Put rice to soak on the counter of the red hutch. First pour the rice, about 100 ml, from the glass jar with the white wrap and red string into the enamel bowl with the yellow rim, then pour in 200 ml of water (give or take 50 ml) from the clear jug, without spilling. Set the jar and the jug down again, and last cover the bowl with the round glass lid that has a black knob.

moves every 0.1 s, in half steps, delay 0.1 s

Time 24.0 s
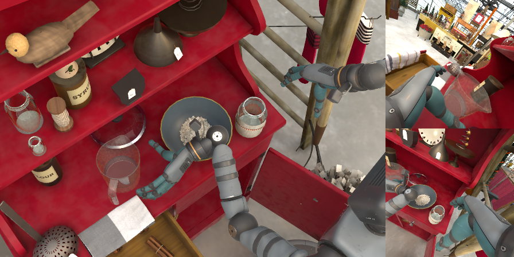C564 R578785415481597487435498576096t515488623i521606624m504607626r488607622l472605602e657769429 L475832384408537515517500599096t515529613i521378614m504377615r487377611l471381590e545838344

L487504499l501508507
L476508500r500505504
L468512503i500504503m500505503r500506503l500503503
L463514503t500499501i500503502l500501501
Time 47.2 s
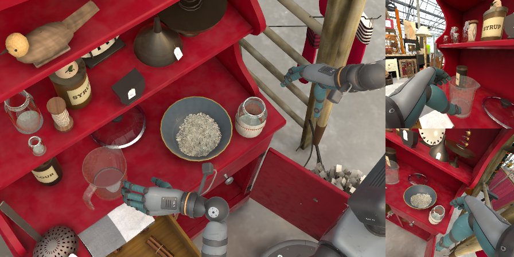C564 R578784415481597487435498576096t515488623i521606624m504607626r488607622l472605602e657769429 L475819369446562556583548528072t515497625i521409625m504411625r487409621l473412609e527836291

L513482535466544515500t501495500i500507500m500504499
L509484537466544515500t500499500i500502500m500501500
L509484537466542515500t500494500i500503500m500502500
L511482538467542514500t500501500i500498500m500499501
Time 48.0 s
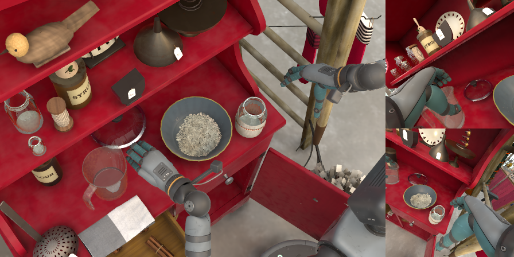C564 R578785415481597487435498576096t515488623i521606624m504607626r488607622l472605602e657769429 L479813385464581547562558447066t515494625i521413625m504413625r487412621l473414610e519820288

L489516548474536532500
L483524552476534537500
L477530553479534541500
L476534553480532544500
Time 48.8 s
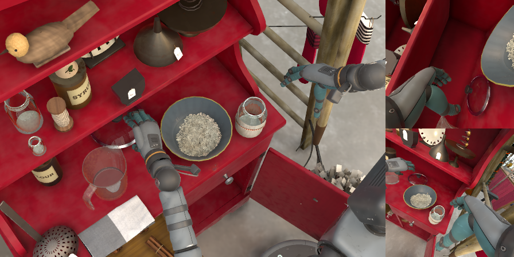C564 R578785415481597487435498576096t515488623i521606624m504607626r488607622l472605602e657769429 L469825408442570541493546412066t515494625i521413625m504412625r487412621l473414610e516816305

L477538555479520550500
L477540555479516550500
L477538553482514549500
L482532544485510542500
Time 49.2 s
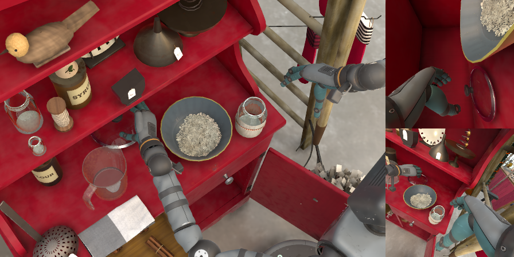C564 R578785415481597487435498576096t515488623i521606624m504607626r488607622l472605602e657769429 L462833421425553540467523409066t515494625i521413625m504412625r487412621l473414610e518814319

L488524532489508533500
L495512515493504519500
L502504501
L504498495
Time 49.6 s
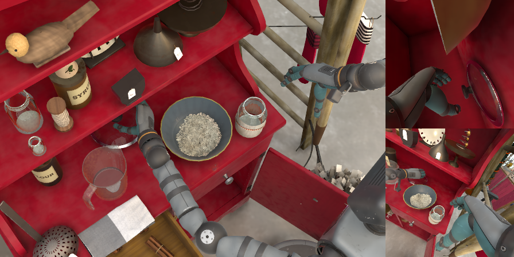C564 R578785415481597487435498576096t515488623i521606624m504607626r488607622l472605602e657769429 L458837428418540541459509409066t515494625i521413625m504412625r487412621l473414610e522814330

hold
hold
hold
hold
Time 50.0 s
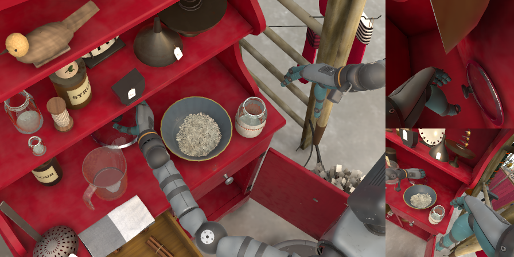C564 R578785415481597487435498576096t515488623i521606624m504607626r488607622l472605602e657769429 L458838428418540541459509409066t515494625i521413625m504412625r487412621l473414610e522814330

hold
R501498498e497500497 Le499500502
Re495504496 L504496495e497504501
Re491510496 Le497508501
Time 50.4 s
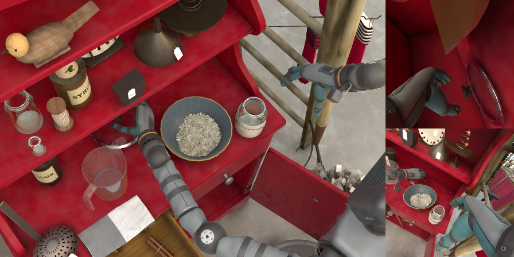C564 R578785416481597487435498576096t515488623i521606624m504607626r488607622l472605602e657769429 L458838428418540541459509409066t515494625i521413625m504412625r487412621l473414610e522814330

R502498496e489514495 Le497512501
Re487518494 Le497516501
Re485520493 Le497518503
Re485520491 Le498520504
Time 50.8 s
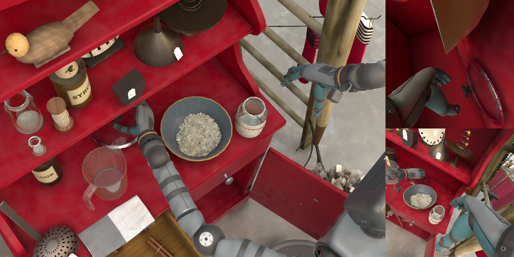C564 R578784415481597487435498576096t515488623i521606624m504607626r488607622l472605602e656772428 L458837427418540541459509409066t515494625i521413625m504412625r487412621l473414610e521817329

Re485520491 L505496498e498522504
Re485520491 Le500520504
Re485520491 Le500520504
Re485520489 Le502520505
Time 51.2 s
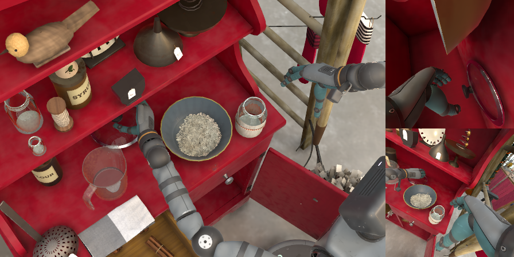C564 R578784415481597487435498576096t515488623i521606624m504607626r488607622l472605602e653776426 L458837428418540541459509409066t515494625i521413625m504412625r487412621l473414610e520821329

Re487518490 Le501518507
Re488514492 L504500495e502514505
Re491510496 Le502512505
R501502498 L503502497
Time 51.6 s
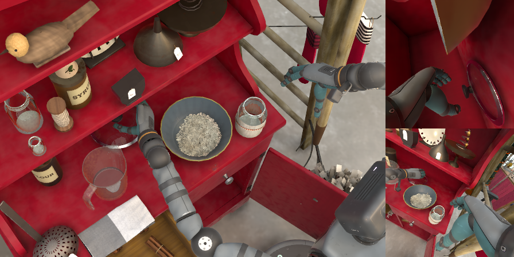C564 R578784415481597487435498576096t515488623i521606624m504607626r488607622l472605602e651780423 L458837427418540541459509409066t515494625i521413625m504412625r487412621l473414610e520825329

hold
L503500497
hold
hold
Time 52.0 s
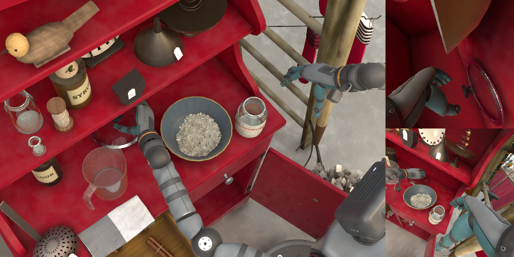C564 R578784415481597487435498576096t515488623i521606624m504607626r488607622l472605602e651781423 L458837428418540541459509409066t515494625i521413625m504412625r487412621l473414610e520825329

L501504498t500497500i500505500m500505500r500505500l499500499
L498510499500498500500l499500499
L495516502500494500500l499500499
L491520505499492502500t500497500l499498499
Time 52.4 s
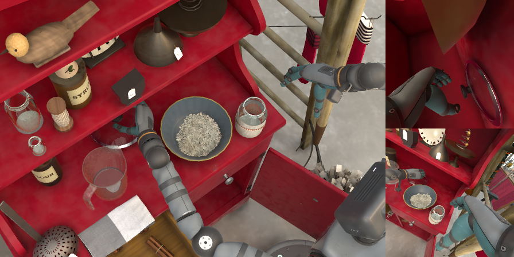C564 R578785415481597487435498576096t515488623i521606624m504607626r488607622l472605602e651781423 L457839428418540540460509409060t515492625i521417625m504417625r487416621l473417611e520826330

L489524506499492502500i500502500m500501500l499498498
L489526506500492500500t500489499i500506499m500503499
L489524506500492500500t500501500i501500500m500501500l500498498
L491520505500492500500t500501500i500498500l500499499
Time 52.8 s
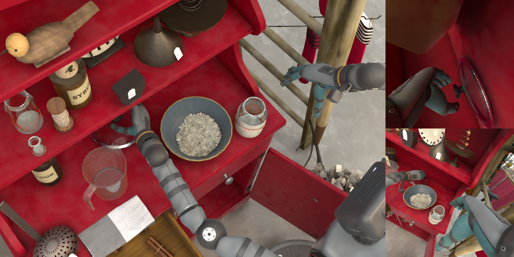C564 R578785415481597487435498576096t515488623i521606624m504607626r488607622l472605602e651781423 L454844430415540534466509406051t515485624i521421625m504419625r487417621l473416609e523827336

L495516502500494500500m500499501
L496512500500496500500m500499500
hold
L506502496
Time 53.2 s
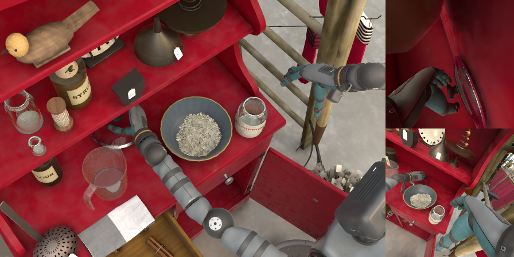C564 R578785415481597487435498576096t515488623i521606624m504607626r488607622l472605602e651781423 L451848431414541531470509405056t515489625i521418625m504418625r487417621l473415609e527827343

L505498494
hold
hold
hold
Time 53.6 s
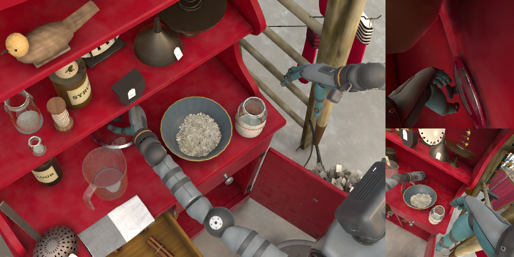C564 R578785415481597487435498576096t515488623i521606624m504607626r488607622l472605602e651781423 L451848431414541531470509405056t515489625i521418625m504418625r487417621l473415609e528827344

hold
Lt500495500i500506500m500505500r500506500l500507500
Lt500489500i500511500m500511500r500511500l500512500
Lt500488500i500512500m500512500r500512500l500513500
